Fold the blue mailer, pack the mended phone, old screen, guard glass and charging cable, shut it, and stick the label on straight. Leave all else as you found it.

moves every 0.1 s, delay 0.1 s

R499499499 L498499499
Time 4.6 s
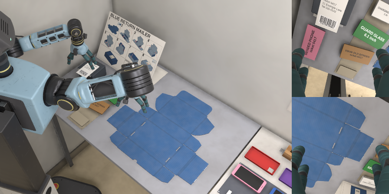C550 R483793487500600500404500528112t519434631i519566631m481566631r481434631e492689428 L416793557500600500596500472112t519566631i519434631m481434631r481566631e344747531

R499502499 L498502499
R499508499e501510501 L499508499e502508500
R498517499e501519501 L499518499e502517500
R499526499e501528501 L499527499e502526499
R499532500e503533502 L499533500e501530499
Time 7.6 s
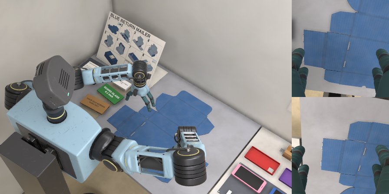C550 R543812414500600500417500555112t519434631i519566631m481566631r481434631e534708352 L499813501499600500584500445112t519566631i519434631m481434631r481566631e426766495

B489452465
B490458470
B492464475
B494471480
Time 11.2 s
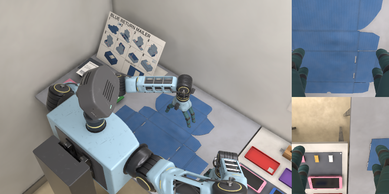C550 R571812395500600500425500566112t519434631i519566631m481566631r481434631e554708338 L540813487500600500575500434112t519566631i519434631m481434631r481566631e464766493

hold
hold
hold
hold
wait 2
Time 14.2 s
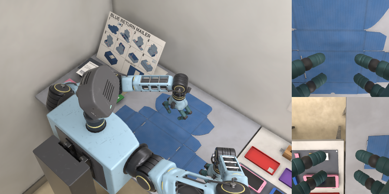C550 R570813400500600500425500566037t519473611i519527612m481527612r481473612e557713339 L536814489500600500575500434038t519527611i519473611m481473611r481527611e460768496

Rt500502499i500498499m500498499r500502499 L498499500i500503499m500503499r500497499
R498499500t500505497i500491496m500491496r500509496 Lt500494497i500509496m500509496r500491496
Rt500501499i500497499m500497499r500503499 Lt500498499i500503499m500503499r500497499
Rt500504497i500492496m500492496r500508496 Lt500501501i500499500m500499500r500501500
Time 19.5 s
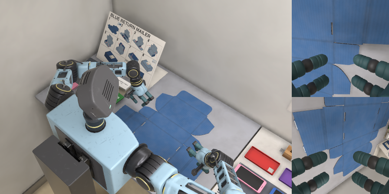C550 R552808439471566569444430544034t519475610i519525610m481525610r481475610e560736333 L494827516520597483427526563034t519525610i519475609m481475609r481525609e408767514

R520473588547542513500e500586516
R527494575531548511500e498587529
R525523561510548509500e497581542
R516550545487540505500e496571550
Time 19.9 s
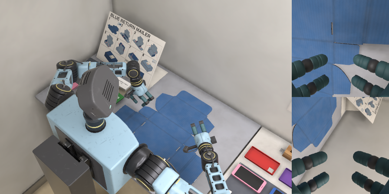C550 R561802466505528596472408529034t519475610i519525610m481525610r481475610e560763340 L494827516520597483427526563034t519525610i519475609m481475609r481525609e408767514

R507566528468526500500e498552553
R501569511455510496500e503532552
R500562498449496494500e508514548
R501548488449484495500e512501543
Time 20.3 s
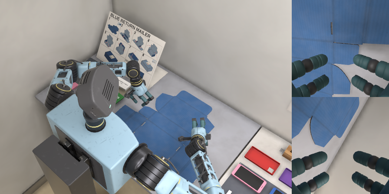C550 R565824472526561575479428566034t519475610i519525610m481525610r481475610e560776356 L494827516520597483427526563034t519525610i519475609m481475609r481525609e408767514

R500532483452475497500e514492538
R498517480458469501500
R494504481465466506500
R490494483472466509500
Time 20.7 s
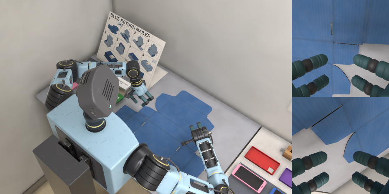C550 R564833466509590543455466583034t519475610i519525610m481525610r481475610e564773366 L494827516520597483427526563034t519525610i519475609m481475609r481525609e408767514

R488487486478468511500e510484524
R487484488484471511500e508485520
R489484491489476510500e507486517
R491486493493482509500
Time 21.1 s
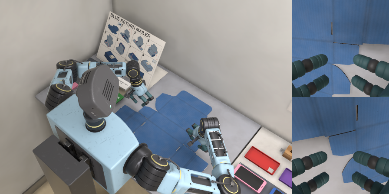C550 R560830461488597522433475570034t519475610i519525610m481525610r481475610e567768373 L494827516520597483427526563034t519525610i519475609m481475609r481525609e408767514

R494490495496489506500
hold
R498497499499498501500
hold
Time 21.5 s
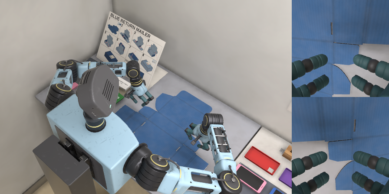C550 R558827460481597517427474564034t519475610i519525610m481525610r481475610e568767374 L494827516520597483427526563034t519525610i519475609m481475609r481525609e408767514

hold
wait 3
R500500498
R501500498
hold
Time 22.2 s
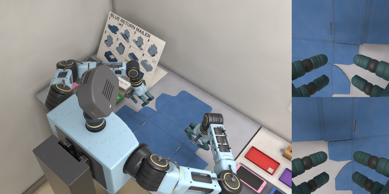C550 R558827460481597517427474564034t519475610i519525610m481525610r481475610e568767374 L494827516520597483427526563034t519525610i519475609m481475609r481525609e408767514

hold
hold
R499502499 L499502499
R496514502 L499515499
R493529505500499500500 L499530499
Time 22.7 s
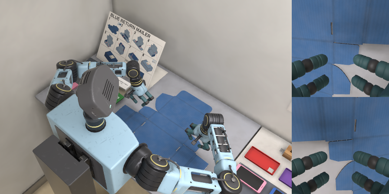C550 R559828460481597517427474564034t519475610i519525610m481525610r481475610e568767374 L494828516520597483427526563034t519525610i519475609m481475609r481525609e408768514

R491540507 L499541499
R492544508 L499544501
R501538508 L501538508500500500500
R511530508 L503530515
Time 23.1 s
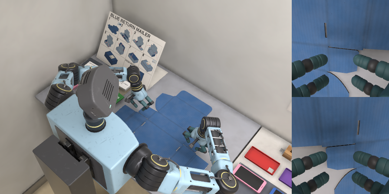C550 R556840463480597516427474563034t519475610i519525610m481525610r481475610e565773379 L494840516519597483427526563034t519525610i519475609m481475609r481525609e410772512

R515524506 L503524516
R513520505 L502520513
R508514502 L501513507
hold
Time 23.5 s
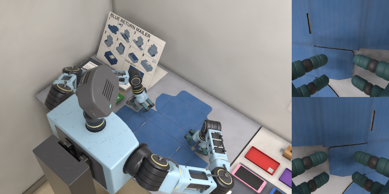C550 R561848465480597516427474563034t519475610i519525610m481525610r481475610e563775382 L495848521519596482427526563034t519525610i519475609m481475609r481525609e414775511

hold
L499500500
hold
hold
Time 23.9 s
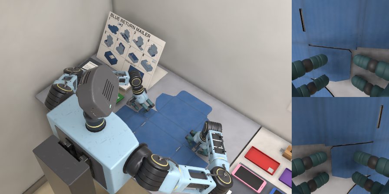C550 R561849465480597517427474563034t519475610i519525610m481525610r481475610e563775382 L495849522519597483427526563034t519525610i519475609m481475609r481525609e414775511

hold
R499500499 L499500499
R499501499
L499501499
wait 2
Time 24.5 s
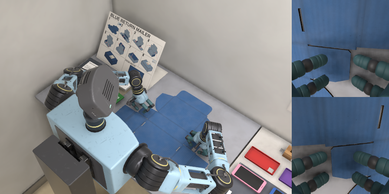C550 R561850465481597517427474563034t519475610i519525610m481525610r481475610e563775382 L495850522519597483427526563034t519525610i519475609m481475609r481525609e414775511

R499501500 L500500499
L500501499
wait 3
R496501502 L503500496
R492500504 L506499493t500501500
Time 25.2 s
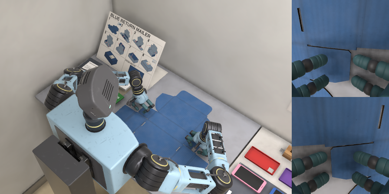C550 R561850465481597517427474563034t519475609i519525610m481525610r481475609e563776383 L495850522519597483427526563033t519525609i519475609m481475609r481525609e414775510

R491495505 L507493492
R491488505 L506486493
R492480505 L505478493
R491474506 L506474492
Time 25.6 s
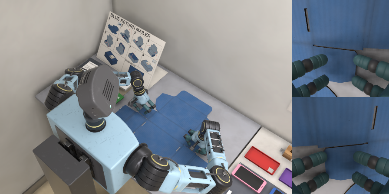C550 R559848466481597516427475563035t519474610i519525610m481525610r481474610e563775383 L497848520519597483427526563035t519526610i519475609m481475609r481526610e415775511

R488473508i500499500m500499500 L510473489
R485474511t500503498i500496498m500496498r500505498 L513474487t500499500i500501500m500501500
R483477514t500504498i500495498m500495498r500506497 L517477484t500497499i500504499m500504499r500496499
R480479517 L519481482i500505498m500505498r500495498
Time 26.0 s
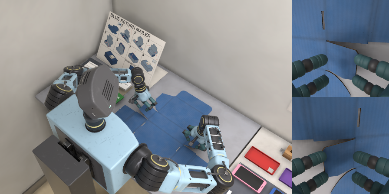C550 R557840468482597516427475564033t519474610i519523609m481523609r481474610e564773384 L500839518519597484427525563035t519526610i519475609m481475609r481526610e416772512

R478484519501500502500 L521486481
R477488520502500503500t500503499 L521490480498500498500t500497499r500495498
R476493520503500504500 L522494479497500496500t500499500i500499500m500499500r500497499
R476496520504500505500t500499501i500501500m500501500r500501501 L523497479495500494500t500501501r500500501
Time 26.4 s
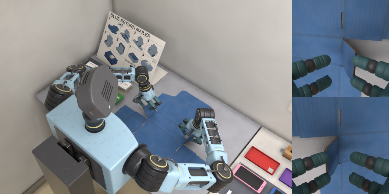C550 R550833474480597517427474563026t519478607i519520608m481520608r481478607e563773389 L506833513519597483427526563026t519522607i519480608m481480608r481522607e420772512

R476500520506500507500i500502501m500502501r500499502 L522501479494500492500i500498501m500498501
R477504519508500509500t500497502r500498502 L521505481492500490500i500498501m500498501r500502502
R480511517510500511500i500502501m500502501 L519512483490500489500t500503502i500498501m500498501
R483518514511500512500r500497502 L516519485489500487500r500503502
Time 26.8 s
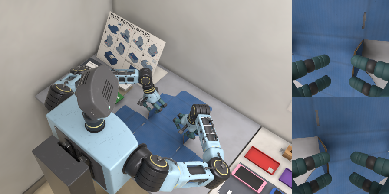C550 R543832480473594523429465562026t519479607i519522609m481522609r481479607e561775392 L513832506527593477430536561027t519521607i519478609m481478609r481521607e423775510

R486525512512500514500t500496502i500502501m500502501 L513526488489500487500
R489531509512500514500 L510532491489500487500
R490528508511500511500i500502501m500502501r500496502 L508529492491500489500i500499500m500499500
R492527505 L505527492494500492500t500501501i500498501m500498501r500503501
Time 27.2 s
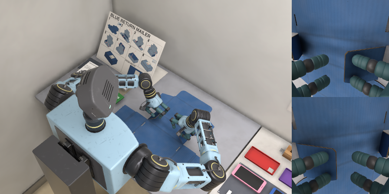C550 R538840485460585533436448556031t519476609i519524609m481524609r481477609e557781390 L518840502539586465436552556031t519524609i519477609m481477609r481523609e422781506

R494521502504501503500t500499500r500496501 L503521494
R496515501i500501500m500501500r500497501 L501514496t500502501
Rr500497501 Lr500501500
R499504500t500499501 L499503499r500501501
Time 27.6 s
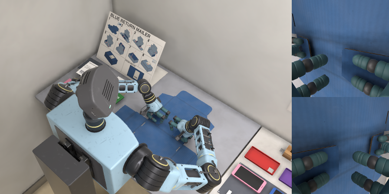C550 R537846486457582538438443554033t519476608i519525610m481525610r481476608e555783391 L519846501543582462438557554032t519524609i519475610m481475610r481524609e423783504

R502496497498500498500e505494500 L496495502502499503500
R507486493496500495500t500498502r500496503 L491485506505499505500t500504502r500502502e496489510
R512475488493500492500t500498502r500496503 L486475512508500508500r500502502e494481515
R517468484491500490500r500497502 L482469515509500511500r500501501
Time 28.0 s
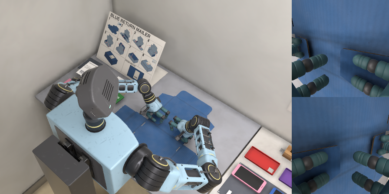C550 R538844485460584535436446555034t519475610i519525610m481525610r481474610e558781390 L518844502540585465436553556035t519526610i519475610m481475610r481525610e422780507

R521473479488500487500 L477474518512500514500
R523482475486500485500t500501500r500499500 L472482519513500516500t500501500r500500499
R516491469487500485500r500501499 L467490511512500514500t500499500
R503495463489500488500 L462494497510500511500t500499500
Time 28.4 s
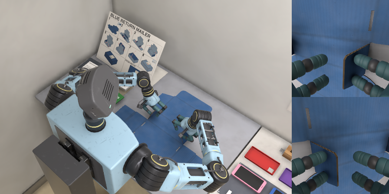C550 R545836478472593524430463561034t519475610i519525610m481525610r481473611e562775388 L510836508527593477430536561035t519526610i519475610m481475610r481525610e419774511

R486497455r500501499 L457497479506500507500t500499499
R473498449t500500499r500501499 L453499466
R470503443 L448503463
R473507439 L443507465
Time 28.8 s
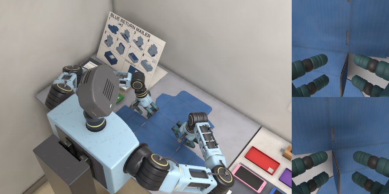C550 R541836464481596518427474563034t519475610i519525610m481525610r481474610e564773377 L497836502521596484427526563034t519525610i519475610m481475610r481525609e408773511

R477511437 L441511469
R479512436 L439512471
R479512435 L439512472
R479513436 L440513471
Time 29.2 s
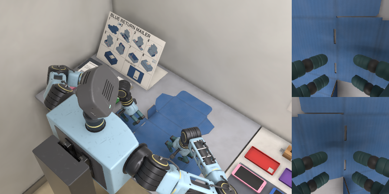C550 R534839444481597518427474564034t519475609i519525610m481525610r481475610e565770360 L478839493521597484427526563034t519525609i519475610m481475610r481525609e391769509

R477518442 L446518469
R476523451 L456523470
R481525468 L471525478
R489523483 L485523487
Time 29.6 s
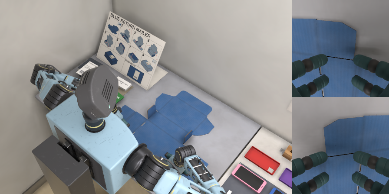C550 R527845426481596518427474564034t519475609i519525610m481525610r481475610e562767349 L462845483520597483427526563034t519525609i519475610m481475610r481525609e380764505

R496516494 L494516495
hold
hold
hold
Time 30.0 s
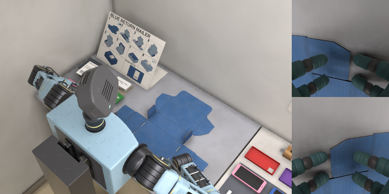C550 R526850424480597517427474564034t519475609i519525610m481525610r481475609e562768348 L460850481520597483427526563034t519525609i519475610m481475610r481525609e380766504

hold
R499500499 Lr500500501
Rt500499501 L500500499
L501501498t500501501
Rr500499501
Lr500501501
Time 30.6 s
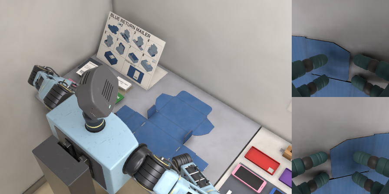C550 R525850424480597517427474564034t519475609i519525610m481525610r481475609e562768348 L460850481520597483427526563034t519525609i519475610m481475610r481524609e380766504

hold
hold
R496501502 L504501497
R492500505 L507499494500501500500
R490498507e501505509 L508492494
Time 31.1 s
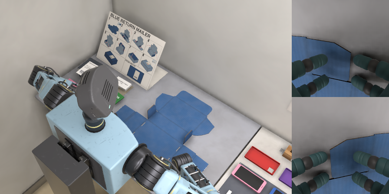C550 R525850424480597517427474563034t519475609i519525610m481525610r481475609e562769349 L460850481520597483427526563034t519525609i519475610m481475610r481525609e381767504

R490494508 L506484495
R491486507 L505477495r500501500
R491479506r500501500 L506474493
R490474507 L510474489t500498499
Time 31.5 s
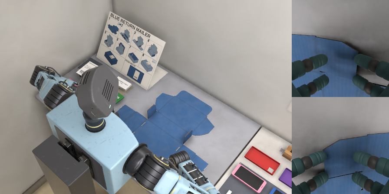C550 R523848426481597517427475564036t519473611i519525610m481525610r481473611e562769351 L462845480519597483427525564036t519527611i519475610m481475610r481527611e381766505

R488473509t500502498r500503498 L513476487t500498498r500498498
R485475512t500503498 L516479484t500497498e514506506
R483477514t500503497r500504497 L519482482r500498498
R480481517 L520487481t500498499
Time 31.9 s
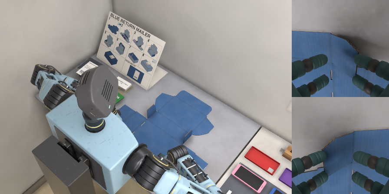C550 R520839428481597516427475564035t519474610i519525610m481525610r481474610e563769353 L465837477519597484427525564034t519525609i519475610m481475610r481525610e385766507

R478485518 L521491480498500498500
R477490519502500502500t500501500 L521495480497500496500
R477493520503500503500t500500501 L521497480495500495500
R476497520505500506500r500500501 L521500480494500493500t500502502
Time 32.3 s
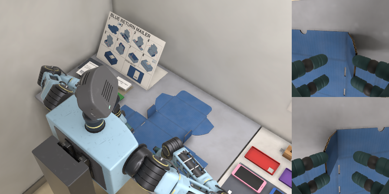C550 R514833434480597517427474564032t519477608i519525610m481525610r481477607e563773360 L472832471520596483428527564032t519523607i519475610m481475610r481523607e391771508

R477501520507500508500t500498502r500499502 L521504480492500491500
R478507518509500510500r500498502 L518510483491500489500t500503503r500503503
R481512516510500511500t500496503r500497503 L515517485489500488500t500504503r500504503
R484519514511500512500t500495503r500496503 L512524488488500487500t500505504r500505504
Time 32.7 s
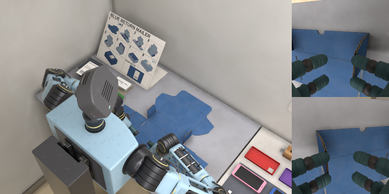C550 R507832440473593524430464561030t519479607i519525610m481525610r481479607e562777363 L479833465528593475431538562030t519521607i519475610m481475610r481521607e393774507

R486525512511501513500t500493504r500494504 L510529490488499487500t500508504r500507504
R488528510511501512500t500495502 L509528492490499488500r500504503
R490526507510501510500t500499500r500496502 L506526493493499491500r500501500
R492525504507500507500t500501499r500499500 L504523494
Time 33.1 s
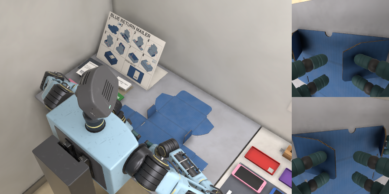C550 R502840445461586533436449557035t519474611i519525610m481525610r481474610e559780360 L483841462540585464436553556036t519527611i519475610m481475610r481526611e390777504

R494523502505500505500 L502519495498500497500t500501500r500499499
R497516502
hold
R500503499500500500500 L499502500501500500500
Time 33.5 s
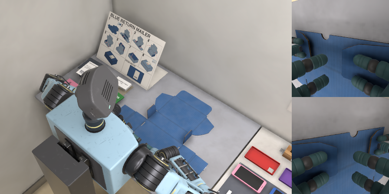C550 R500846446457582538438443554033t519476608i519525610m481525610r481476608e558781359 L483846461542582462438557555033t519524609i519475610m481475610r481524609e391778503

R502498498499500498500 L497496502502500502500t500503502
R506487494496500495500t500498502 L492486506504500504500
R512476489494500492500r500496503 L487476511507500507500t500503502
R517471484491500489500 L482472515510500510500
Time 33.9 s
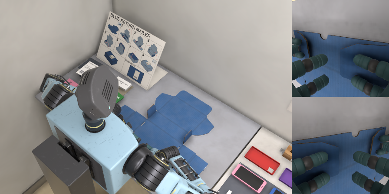C550 R502844445459584536437446555034t519475610i519525610m481525610r481475610e559780359 L482844462540585464437553556035t519526610i519475610m481475610r481525609e390776504

R521474480488500487500 L478476518512500513500
R525481477486500485500 L475483521513500515500t500501500
R526488476485500484500r500501500 L474489522514500516500t500499499
R520493482489500487500r500501499 L480494517511500513500
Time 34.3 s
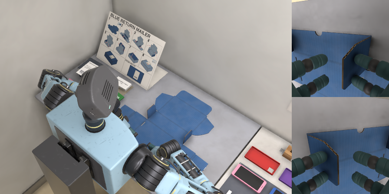C550 R509836438472593525430463561034t519475610i519525610m481525610r481473611e562775359 L475837468528593476431537562036t519527611i519475610m481475610r481525610e389772506

R511497489 Lt500499499
Rr500501499
Rr500501499
hold
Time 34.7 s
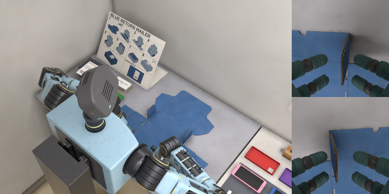C550 R513835435480596518427474563034t519475610i519525610m481525610r481474610e562774360 L471836472519597483428526564034t519526610i519475610m481475610r481525610e389771507

hold
hold
R512499514500494499500t500488509i500513511m500513511r500487511 L504504506505499506500t500496499i500504499m500504499r500496499
R524499528500488498500t500482520i500518520m500518520r500482520e506497524 L508508512511499512500
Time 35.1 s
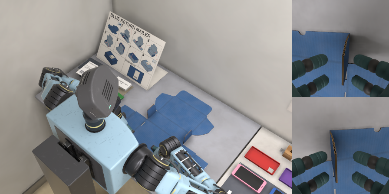C550 R513835435481597517427474563035t519474610i519525610m481525610r481475610e562774360 L471836472519597483428525564034t519525610i519475610m481475610r481525610e390772507

R532498539500482497500t500484517 L511511516514499516500t500496499i500504499m500504499r500495499
R531498541500478496500i500509510m500509510r500491510 L511511516514499515500t500495500i500505500m500505500r500495500
R518499537500472494500 L507508511510499511500t500495500i500505500m500505500r500495500
R504499532501466493500 Lt500495500i500505500m500505500r500495500
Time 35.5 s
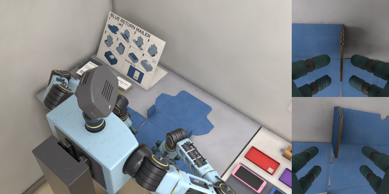C550 R522835447480597513415477548070t519457629i519543629m481543629r481457629e564774372 L474839477504600496424505565023t519520609i519480609m481480609r481520609e402777508

R494499529501463492500 Lt500495500i500505500m500505500r500495500
R490499528501461492500 Lt500495500i500505500m500505500r500495500
R490500528501461492500 Lt500495500i500505500m500505500r500495500
R490501528501461492500 Lt500495500i500505500m500505500r500495500
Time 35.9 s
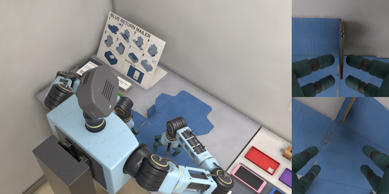C550 R521835456484599506402484509071t519456629i519543629m481543629r481457629e563775386 L474840478500600500424500565012t519513609i519486609m481486609r481514609e404778507

R489502528501461492500 Lt500495500i500505500m500505500r500495500
R488503527501461492500 Lt500495500i500505500m500505500r500495500
R486509526501461493500 Lt500495500i500505500m500505500r500495500
R484515526501461493500 Lt500499500i500503500m500505500r500495500
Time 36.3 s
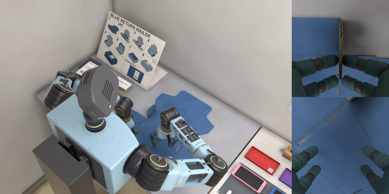C550 R518836465491600501406492466071t519457629i519543629m481543629r481457629e559774399 L474840478500600500424500565001t519508609i519491609m481491609r481508609e404778507

R482520526501461493500 Lt500498497i500505496m500504497r500496497
R482522525501463493500 Lt500492492i500513488m500512489r500489489
R487521518501473494500 Lt500487487i500519479m500518480r500482480
R493519509 Lt500486487i500520479m500518479r500482480
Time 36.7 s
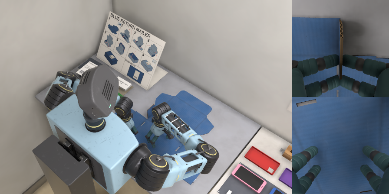C550 R513843474498600499428498430071t519457629i519543629m481543629r481457629e552774410 L474840478500600500424500565000t519506608i519493608m481495607r481505607e404778507

R497515502 L501499499i500519481m500518481r500482482
R499510499 L502499500t500487490
L506497504t500487489
L509497509
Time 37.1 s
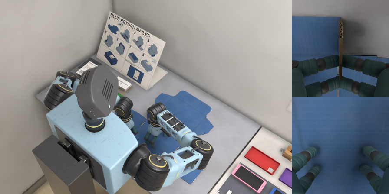C550 R512846475500600500435500424071t519456629i519543629m481544629r481457629e550775412 L474840478500600500424500565000t519506607i519494607m481495606r481504606e404778507

Rm500499501 L512497513
Rt500501501r500501501 L513498515
Ri500500501m500499501 L514500516
Rt500502501 L514501516
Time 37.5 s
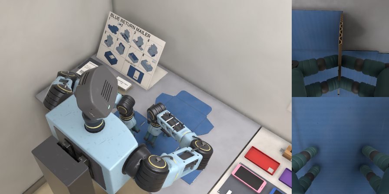C550 R512846476500600500435500424071t519455629i519542629m481542629r481456629e550775412 L477840481500600500424500565000t519506607i519493608m481495606r481504606e407778508

Rt500503500 L514503516
Rm500502501r500503501 L515506516
Ri500503501m500504501 L514509516
Rm500505501r500504500 L513512515
